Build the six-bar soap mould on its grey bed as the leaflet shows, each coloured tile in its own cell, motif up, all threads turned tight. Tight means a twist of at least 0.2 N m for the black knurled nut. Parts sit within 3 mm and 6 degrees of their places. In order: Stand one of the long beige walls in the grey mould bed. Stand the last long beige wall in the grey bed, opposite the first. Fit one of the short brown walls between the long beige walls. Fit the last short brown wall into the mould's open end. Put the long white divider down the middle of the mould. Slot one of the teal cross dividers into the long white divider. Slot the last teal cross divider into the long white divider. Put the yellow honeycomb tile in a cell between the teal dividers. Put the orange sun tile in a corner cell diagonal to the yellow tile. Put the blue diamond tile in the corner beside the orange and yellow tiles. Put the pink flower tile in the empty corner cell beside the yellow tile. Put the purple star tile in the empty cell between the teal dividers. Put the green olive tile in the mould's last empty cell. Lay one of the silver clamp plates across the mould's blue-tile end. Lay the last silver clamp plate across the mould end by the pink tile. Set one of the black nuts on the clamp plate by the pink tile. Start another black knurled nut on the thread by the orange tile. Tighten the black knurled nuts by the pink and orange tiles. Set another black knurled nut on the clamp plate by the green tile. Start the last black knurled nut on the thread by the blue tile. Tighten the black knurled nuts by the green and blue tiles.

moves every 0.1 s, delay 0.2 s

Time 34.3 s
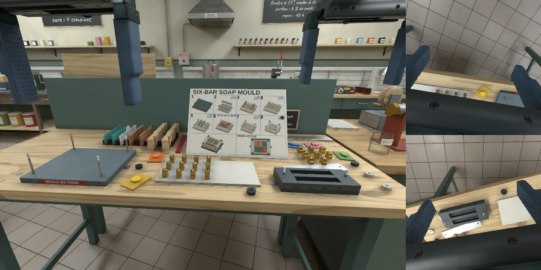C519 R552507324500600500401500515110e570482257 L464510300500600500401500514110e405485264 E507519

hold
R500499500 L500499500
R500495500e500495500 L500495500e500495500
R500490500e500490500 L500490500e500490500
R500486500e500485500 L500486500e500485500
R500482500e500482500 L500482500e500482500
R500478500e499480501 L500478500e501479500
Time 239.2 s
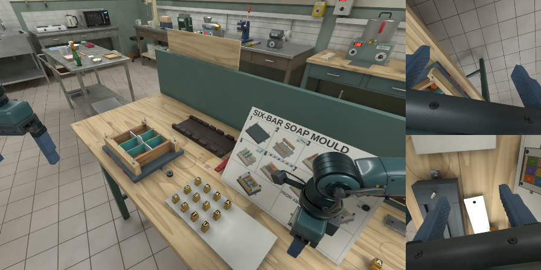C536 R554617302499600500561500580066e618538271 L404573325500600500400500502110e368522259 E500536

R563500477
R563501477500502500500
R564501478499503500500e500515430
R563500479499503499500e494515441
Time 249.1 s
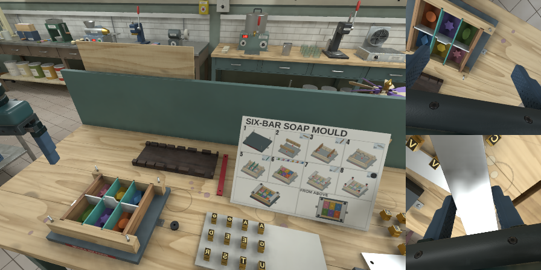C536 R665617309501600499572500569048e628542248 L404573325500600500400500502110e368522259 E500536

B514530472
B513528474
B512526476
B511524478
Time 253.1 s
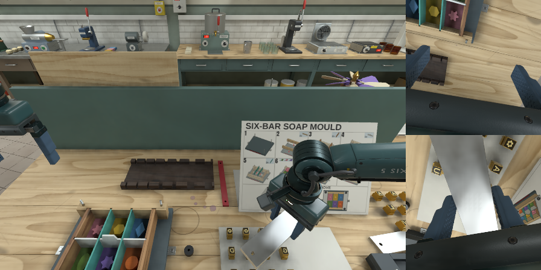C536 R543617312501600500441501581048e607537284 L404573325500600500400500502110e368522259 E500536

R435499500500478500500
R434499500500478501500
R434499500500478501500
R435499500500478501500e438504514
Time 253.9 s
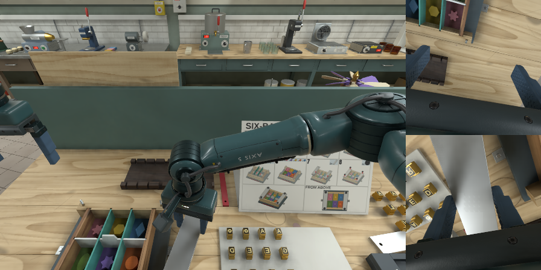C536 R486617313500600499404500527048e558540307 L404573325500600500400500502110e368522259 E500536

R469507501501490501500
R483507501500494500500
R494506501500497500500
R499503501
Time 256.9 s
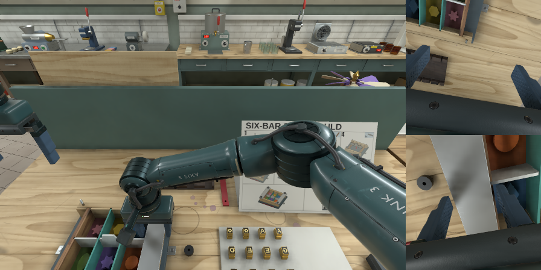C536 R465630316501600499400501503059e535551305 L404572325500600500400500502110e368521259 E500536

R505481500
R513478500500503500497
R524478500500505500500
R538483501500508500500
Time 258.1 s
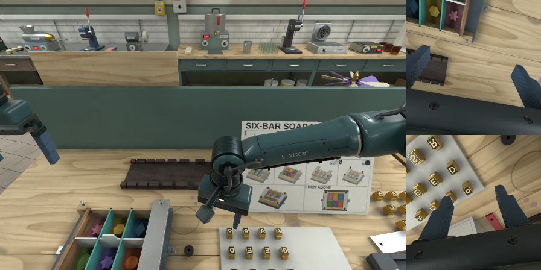C536 R513618316500600500407500537056e579539303 L404573325500600500400500502110e368522259 E500536

R565501502500513499500
R565501501500514499500
R564500502500514499500
R565500502500514499500
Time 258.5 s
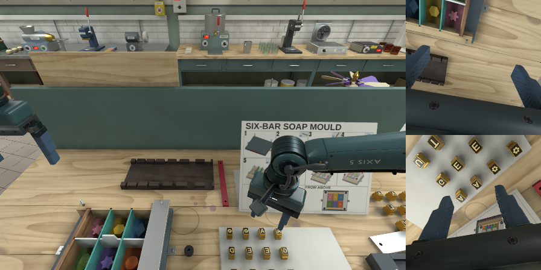C536 R541618316500600500417500555056e602537289 L404573325500600500400500502110e368522259 E500536

R565500502500514499500e531501457
R565500502500514500500e526500458 Le500500500
R565500502499513500500e522502460
R565500502499513499500e517502464
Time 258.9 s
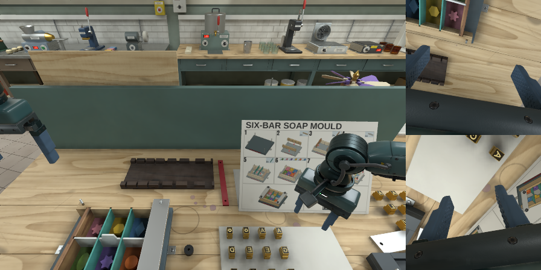C536 R569617317500600500430500572056e618537270 L404572325500600500400500502110e368521259 E500536

R565501502500514499500e513505468
R565500503501514500500e510504471
R564500502500514500500
R564500502500514499500
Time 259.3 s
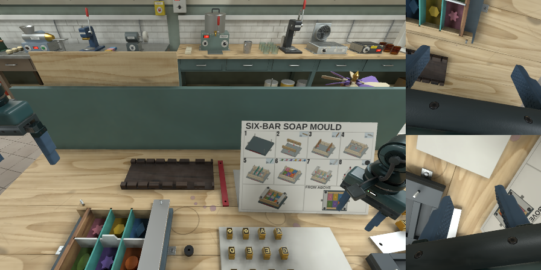C536 R597618317500600499446501584056e626540254 L404573325500600500400500502110e368522259 E500536

R564500502500514499500
R564500502500514500500
R565500502500514500500
R560503502500513499500
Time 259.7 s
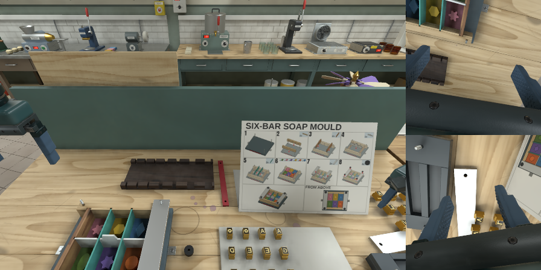C536 R625618317500600499465501594056e628541246 L404573325500600500400500502110e368522259 E500536

R552507502500511499500
R541513503500508499500
R528520503501506499500
R516524502501504499500e495504515
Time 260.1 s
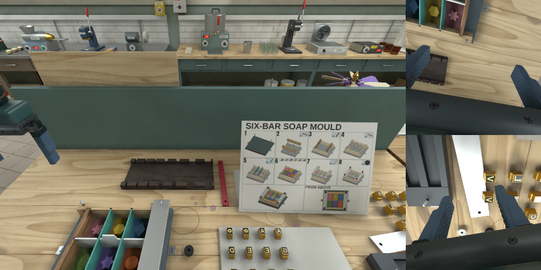C536 R649620317500600499483501598056e628542248 L404573325500600501400500502110e368522259 E500536

R507524500
R502519501
R500514500
R500508500
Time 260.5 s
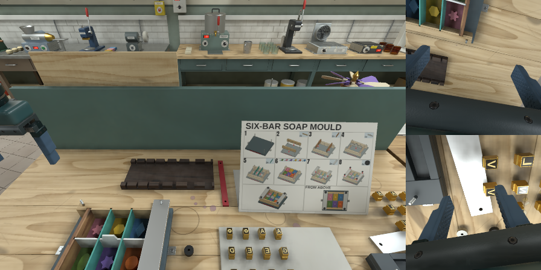C536 R656630317501600499487501599056e626544255 L404573325500600500400500502110e368522259 E500536

R499504500
hold
hold
hold
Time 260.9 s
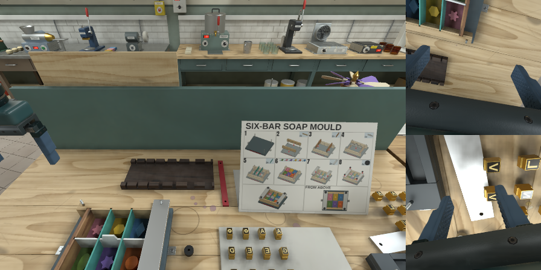C536 R656633317501600500487501599056e625546256 L404573325500600500400500502110e368522259 E500536

R500503500
R500508500
R500515500
R500520500
R500522500499500501500
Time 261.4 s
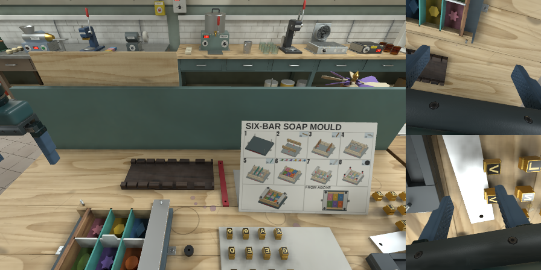C536 R656635317501600500487501599056e625546257 L404573325500600500400500502110e368522259 E500536

R500520500
R500517500
R500514499
R500511499
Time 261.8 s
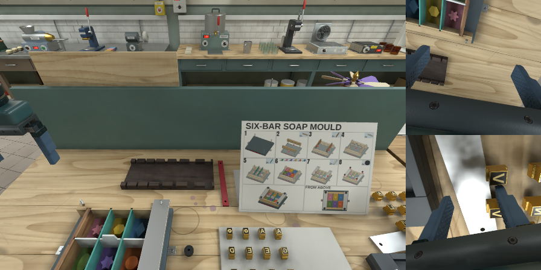C536 R656644317500600499487501599056e623551261 L404573325500600500400500502110e368522259 E500536

R500507500
hold
hold
hold
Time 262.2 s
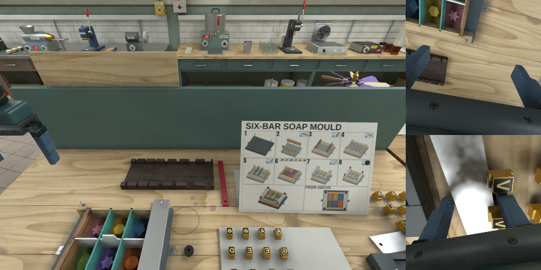C536 R656648317500600499487501599056e621554263 L404573325500600500400500502110e368522259 E500536

R500500500500500500460
R500500500500500500460
R500500500500500500460
R500500500500500500490
R500500500500500500490
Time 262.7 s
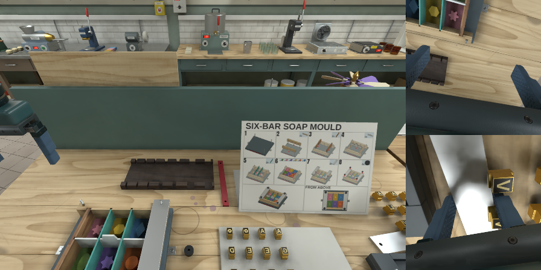C536 R656648317500600499487501599049e621554263 L404573325500600500400500502110e368522259 E500536

R500500500500500500490
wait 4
R500500499500501500500
R499500497500503500500
R499500494500506500500
R499500492500509500500
R499500490500508500500
R499500489499507500500
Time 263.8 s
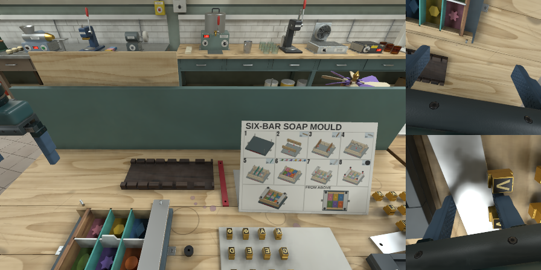C536 R655648316501600500490500600049e622553262 L404573325500600500400500502110e368522259 E500536

hold
hold
R500500488
R500500487
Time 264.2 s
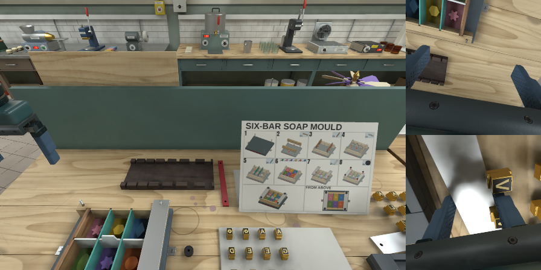C536 R655648316501600501496499600050e623552260 L404573325500600500400500502110e368522258 E500536

R500500484
R500500482497502501500
R500499481
R501499480
hold
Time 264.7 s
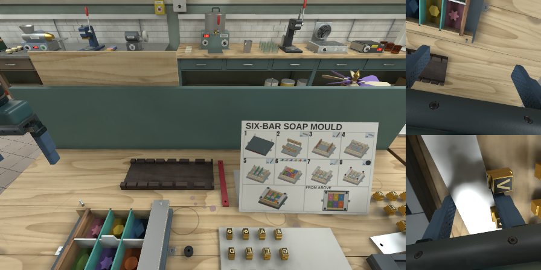C536 R655648315501600502497498600050e623552258 L404573325500600500400500502110e367521258 E500536

hold
hold
hold
R501500491
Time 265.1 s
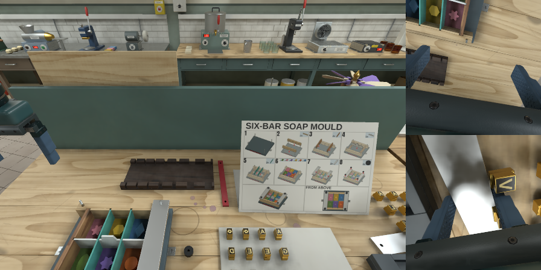C536 R655648313500600501497499600050e624552257 L404573325500600500400500502110e368521258 E500536

R500500493
R500499496
R500499499
R501499501
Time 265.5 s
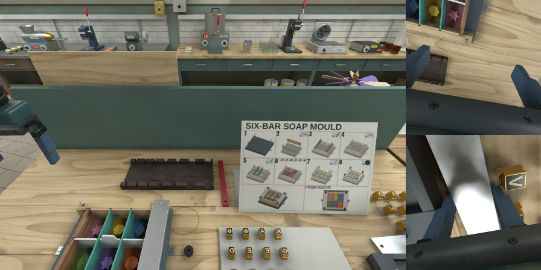C536 R655648313500600500498500600049e624552258 L404573325500600500400500502110e368522258 E500536

R501499502
R500498502
R500496502
R500491500
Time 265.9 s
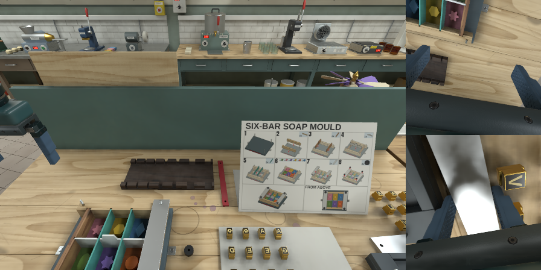C536 R655648314500600499498501600049e623553260 L404573325500600500400500502110e368522259 E500536

R500487500
R500483500
R500480500
R500478500
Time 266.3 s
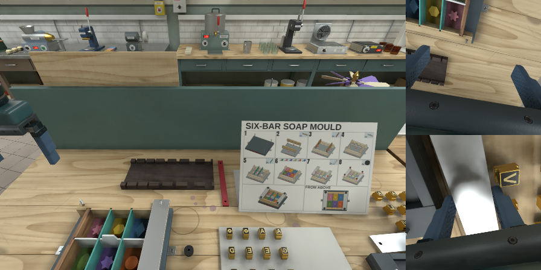C536 R655645314500600499498501600049e624551259 L404573325500600500400500502110e368522259 E500536

R500479499
R499484500
R500490500
R500494500
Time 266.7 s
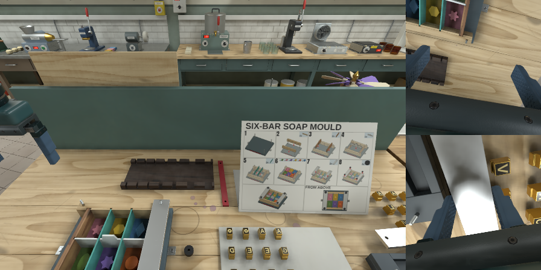C536 R655637314500600499498501600049e626547255 L404573325500600500400500502110e368522259 E500536

hold
hold
hold
R500495500
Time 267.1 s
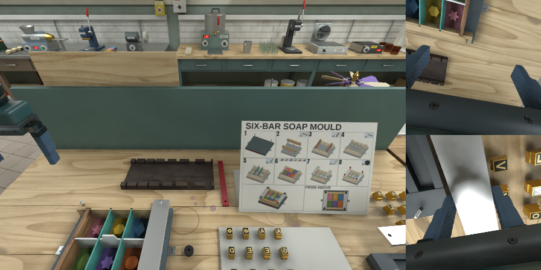C536 R655634314500600499498501600049e626546254 L404573325500600500400500502110e368522259 E500536

R500489500
R499480500e502491494
R500474499
R500471500
R500472499
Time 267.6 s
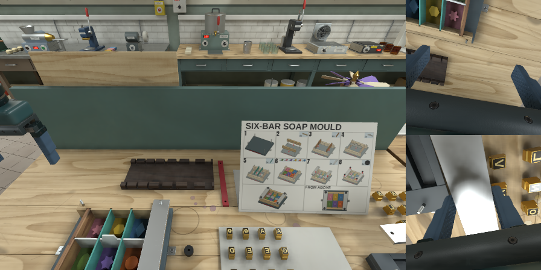C536 R655630314500600499498501600049e627544252 L404573325500600500400500502110e368522259 E500536

R499478500
R500485500
R500493500
hold
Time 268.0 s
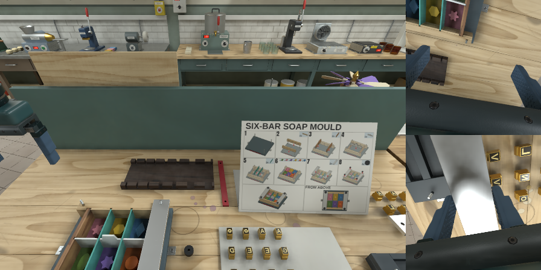C536 R655619314500600499498501600049e628542248 L404573325500600500400500502110e368522259 E500536

hold
hold
B499503502
B499507505
B498513509
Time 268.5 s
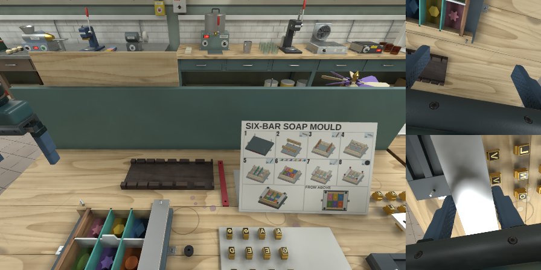C536 R655618314500600499498501600049e628541248 L404573325500600500400500502110e368522259 E500536

B497518513
B495523516
B494527519
B494531521
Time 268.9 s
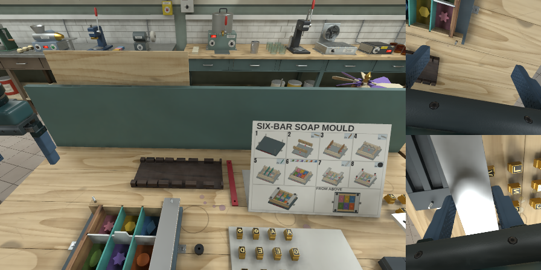C536 R655618314500600499498501600049e629541247 L404573325500600500400500502110e369522260 E500536

B494534523
B493535524
R499498500 B492536525
B492537525
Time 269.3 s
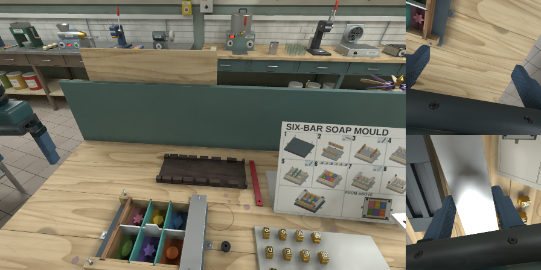C536 R655618314500600499498501600049e630541247 L404573325500600500400500502110e370522260 E500536

B493537525
B493535525
B494532523
B494530521
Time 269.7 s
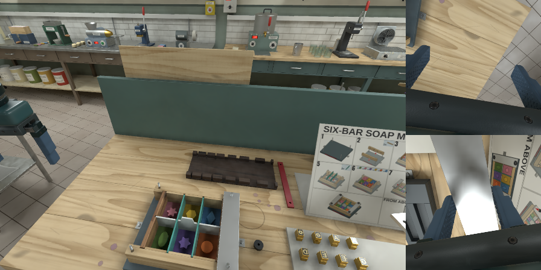C536 R655617314500600499498501600049e630541247 L404573325500600500400500502110e370522260 E500536

B495527518
B495522515
B496517512
B498512509
